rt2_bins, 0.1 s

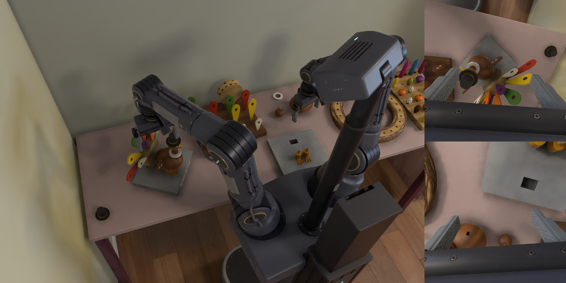R 386 -243 135, -2 -9 -100, -17 98 -8, 110. L 344 381 340, 0 0 -100, 0 100 0, 110. Base. Camera -413 538 1318, 55 -25 -79, -42 -91 0

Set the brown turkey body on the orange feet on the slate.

0 133 125 129 127 130 143 1 128 128 128 128 128 128 0 128 128 128
